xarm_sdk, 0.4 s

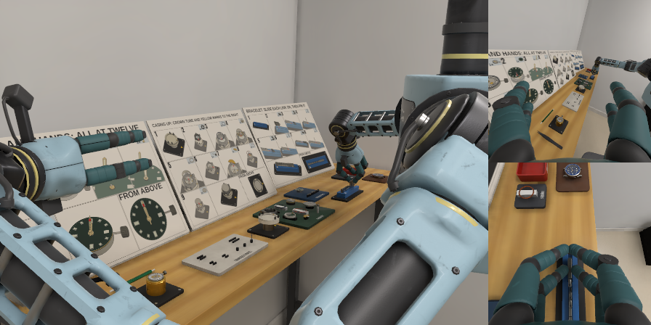R 229 -785 59, -16 -54 -82, -96 28 0, 0, tips 19 -8 130, 19 6 130, -19 10 131, -19 -9 131. L 507 192 280, 10 -99 -7, -97 -11 22, 112, tips 19 66 131, 19 -66 131, -19 -66 131, -19 66 131. Base. Camera 152 664 397, 29 -93 -21, -95 -30 1
right.set_servo_cartesian([229.0, -785.4, 59.0, -179.9, -34.6, -106.6])
right.set_gripper_position(0)
right.move_thumb(18.6, -7.6, 130.2)
right.move_index(18.6, 5.8, 130.3)
right.move_middle(-18.6, 9.7, 130.9)
right.move_ring(-18.6, -9.2, 131.2)
left.set_servo_cartesian([506.9, 191.6, 279.8, 108.5, -76.8, -12.4])
left.set_gripper_position(850)
left.move_thumb(18.6, 66.1, 131.0)
left.move_index(18.6, -66.1, 131.0)
left.move_middle(-18.6, -66.1, 131.0)
left.move_ring(-18.6, 66.1, 131.0)
base.move(0.0, 0.0, 0.0)

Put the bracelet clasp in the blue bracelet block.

right.set_servo_cartesian([228.5, -784.7, 47.5, -179.8, -34.6, -106.6])
right.move_thumb(18.6, -5.9, 129.5)
right.move_index(18.6, 2.7, 129.1)
right.move_middle(-18.6, 4.7, 129.0)
right.move_ring(-18.6, -4.0, 129.2)
left.set_servo_cartesian([506.9, 191.4, 279.8, 108.4, -76.8, -12.3])
base.move(0.0, 0.1, 0.0)
